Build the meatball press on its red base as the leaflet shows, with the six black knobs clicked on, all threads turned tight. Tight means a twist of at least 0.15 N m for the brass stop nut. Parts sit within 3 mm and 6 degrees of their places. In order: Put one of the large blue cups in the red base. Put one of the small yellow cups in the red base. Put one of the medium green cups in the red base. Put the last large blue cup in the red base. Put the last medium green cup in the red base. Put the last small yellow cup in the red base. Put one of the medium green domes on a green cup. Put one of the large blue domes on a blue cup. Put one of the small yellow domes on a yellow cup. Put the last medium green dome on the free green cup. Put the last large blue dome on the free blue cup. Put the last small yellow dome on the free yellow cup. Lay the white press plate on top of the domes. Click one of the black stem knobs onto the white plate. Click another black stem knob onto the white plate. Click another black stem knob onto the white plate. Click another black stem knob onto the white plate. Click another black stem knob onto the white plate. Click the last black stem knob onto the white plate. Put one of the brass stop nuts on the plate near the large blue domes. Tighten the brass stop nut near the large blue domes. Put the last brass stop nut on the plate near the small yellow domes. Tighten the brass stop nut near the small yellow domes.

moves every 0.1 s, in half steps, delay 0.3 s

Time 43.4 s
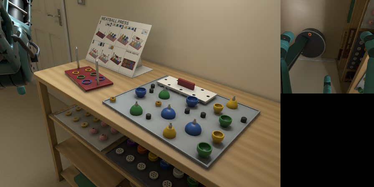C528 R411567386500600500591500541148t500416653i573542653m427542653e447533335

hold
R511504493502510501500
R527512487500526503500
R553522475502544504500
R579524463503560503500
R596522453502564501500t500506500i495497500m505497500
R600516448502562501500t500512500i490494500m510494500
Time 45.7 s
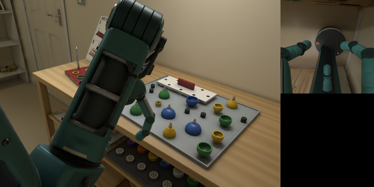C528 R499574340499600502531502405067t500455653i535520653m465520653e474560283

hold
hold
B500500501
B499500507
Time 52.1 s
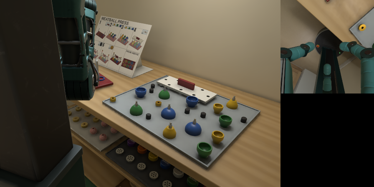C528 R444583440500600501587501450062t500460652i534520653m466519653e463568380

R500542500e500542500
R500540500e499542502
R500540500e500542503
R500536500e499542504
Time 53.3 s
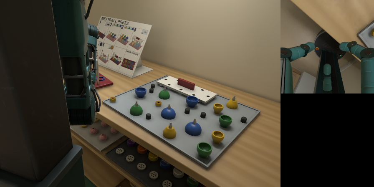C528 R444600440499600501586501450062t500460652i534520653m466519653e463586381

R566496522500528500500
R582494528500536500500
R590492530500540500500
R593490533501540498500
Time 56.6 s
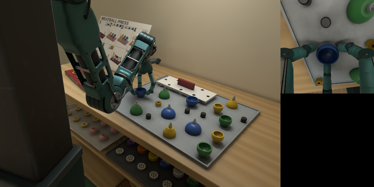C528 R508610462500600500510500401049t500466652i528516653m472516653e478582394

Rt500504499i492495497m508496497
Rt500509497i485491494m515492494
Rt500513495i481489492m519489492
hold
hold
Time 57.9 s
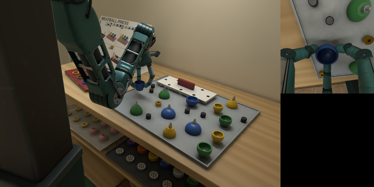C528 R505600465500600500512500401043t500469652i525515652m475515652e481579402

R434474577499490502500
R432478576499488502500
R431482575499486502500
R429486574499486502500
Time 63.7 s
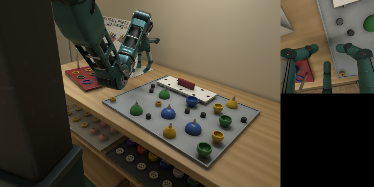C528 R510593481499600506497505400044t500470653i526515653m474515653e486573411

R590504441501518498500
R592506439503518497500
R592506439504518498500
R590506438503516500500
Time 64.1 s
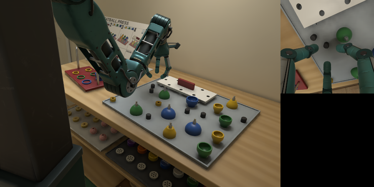C528 R530594468500600507484507402044t500470653i526515653m474515653e493574404

R592506439501518498500
R593506440503518497500
R590506441503518497500t500498500i502501500m498501500
R592506439503518497500t500497500
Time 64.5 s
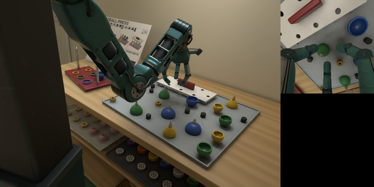C528 R549595455502600510472510405044t500470653i526515653m474515653e500574398

R592508439501518498500i502501500m498501500
R590510441503516497500
R582514444503516497500
R561520457501512498500
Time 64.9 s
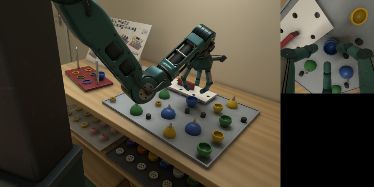C528 R569597443505599511459512409048t500467653i528516653m472516653e508571393

R538522474501508498500
R516516490
hold
hold
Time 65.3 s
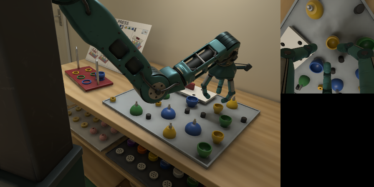C528 R584600433506599512451513414049t500467653i528516653m472516653e514568389

hold
R498518499
R497538497
R497544497
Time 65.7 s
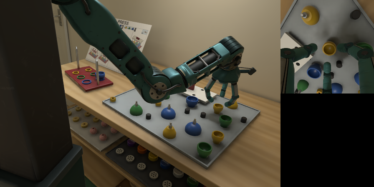C528 R586601432507599512450514415049t500467653i529516653m472516653e514568389

R498536499
R500520500
hold
hold
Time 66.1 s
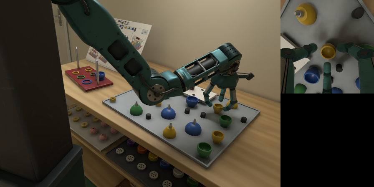C528 R585608432507599512450514414049t500467653i528516653m472516653e512570388

Rt500503500i497498500m503498500
Rt500505500i495497500m505497500
Rt500505500i495497500
Rt500505500i495497500m505497500
Rt500505500i495497500m505497500
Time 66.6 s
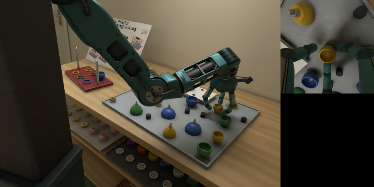C528 R585610432507599512450514415046t500468653i527516653m473516653e512570388

Rt500505500i495497500m505497500
Rt500502499i496498498m503498498
Rt500507497i490494495m510494495
Rt500512495i484491492m516491492
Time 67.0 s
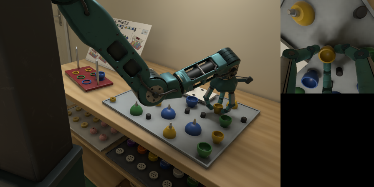C528 R585610432507599512450514415035t500474653i522513653m478513653e512570388

Rt500514494i483490491m517490491
Rm517490492
Rt500512495
hold
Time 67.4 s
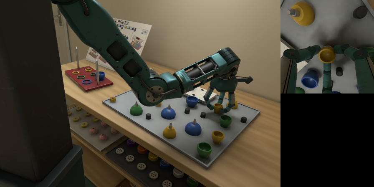C528 R585610432507599512450514415032t500475652i521512652m479512652e512570388

hold
R500476500
R496454502
R482442511500496500500
R464448524500492500500
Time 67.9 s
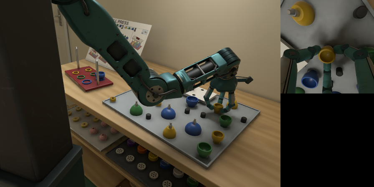C528 R585610431507599512450514414032t500475652i521512652m479512652e512570388

R438458542500486500500
R416470555499482502500
R405480561499480502500
R401484563499480502500
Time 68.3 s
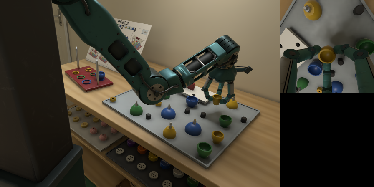C528 R580599435507599513453514413032t500475652i521512652m479512652e510570390

R403486561499480502500
R405486561500480500500
R404486563502480501500
R404488563500480503500
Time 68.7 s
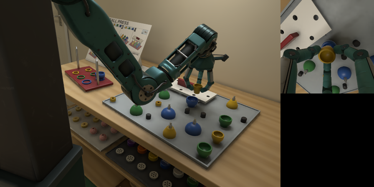C528 R560594448505599513466514407032t500475652i521512652m479512652e502574395

R404490563499480502500
R404492563499480502500
R404492563502480501500
R404494563502480501500
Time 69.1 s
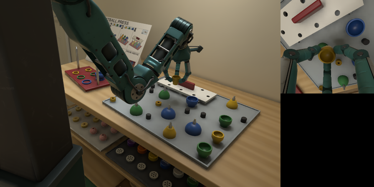C528 R540591461503599513480513403032t500475652i521512652m479512652e494575401

R404498563500480500500
R404498563500480500500
R404500563502480501500
R404502563502480501500
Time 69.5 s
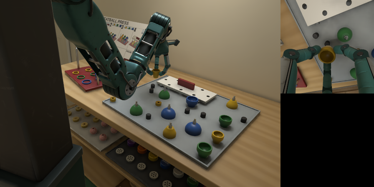C528 R519590474501599513495513401032t500475652i521512652m479512652e487575407

R404504563499480502500
R404504563500480500500
R404506563502482501500
R404508563502482501500
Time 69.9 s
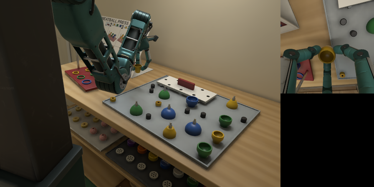C528 R499591487499599513509513401032t500475652i521512652m479512652e480573414

R404508563502480501500
R404510563500480500500
R404512560500482500500
R405514561502482501500
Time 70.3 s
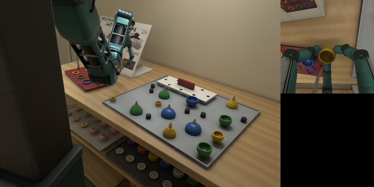C528 R478592501497599512523512403032t500475652i521512652m479512652e472569422

R405514561502482501500
R404514563502482501500
R407518562503482500500
R414522558503484500500
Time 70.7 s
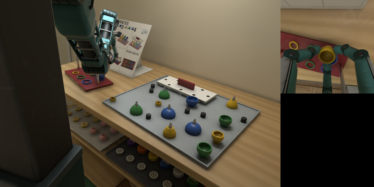C528 R458595514496599511536512407032t500475652i521512652m479512652e464562431

R435524542502488501500
R458524527502492501500
R483518514
hold
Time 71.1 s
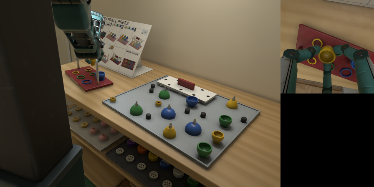C528 R439599526495599510547511413032t500475652i521512652m479512652e456551440

hold
hold
R500506500
R500512500
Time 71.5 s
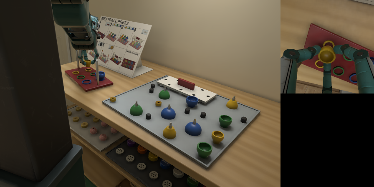C528 R435602528494599510549512414032t500475652i521512652m479512652e455548442

R500516500
R501516498
R500514500502500501500
R500512500
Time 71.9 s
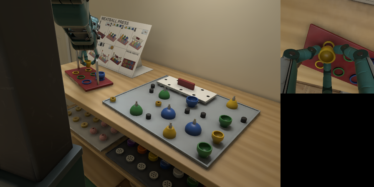C528 R435604529494599511549512414032t500475652i521512652m479512652e455549442

R501510498
R500508500
R500510500
R500508500
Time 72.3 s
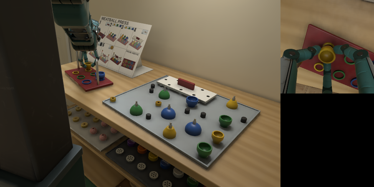C528 R435607528493599511549513414032t500475652i521512652m479512652e455549441

R500506500
hold
hold
Rt500509496i487493494m512493494
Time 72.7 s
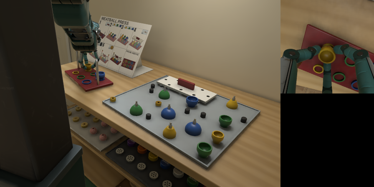C528 R435608528493599511549513414032t500475652i521512652m479512652e455549441

Rt500503499i496498499m504498499
Rt500499500i501500500m499500500
Rt500499500
Rt500498500i501501500m499501500
Rt500498500i502501500m498501500
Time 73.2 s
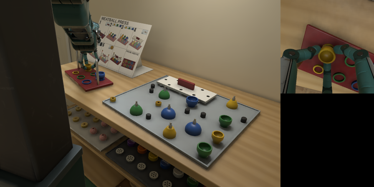C528 R435608529493599511549513414033t500475652i521512653m478512652e455549441

Rt500495500i505503500m495503500
hold
hold
hold
R500496500
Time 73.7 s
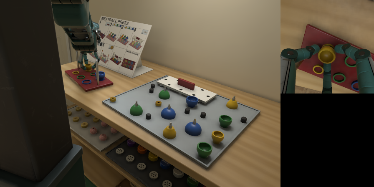C528 R435609528493599511549513414043t500470652i525515653m474515652e455549441

R500478500
R504460498
R515452492498502499500
R531456482497506500500t500497500i503501500m498501500
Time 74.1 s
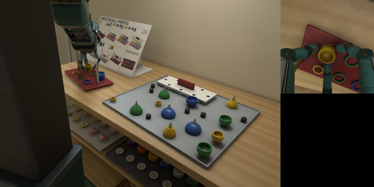C528 R435608528493599511549513414047t500468652i527516653m472516653e455549441

R557468467497512500500t500496500i504502500m496502500
R579480454497516500500
R592490448496520499500t500498500
R592496445496520499500
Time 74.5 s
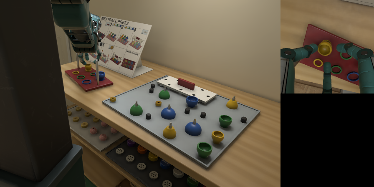C528 R440599526494599511547513412050t500466652i529517653m471516653e458554438

R592500442496520499500
R590500441496520499500
R592500439496520499500
R590498438496520499500
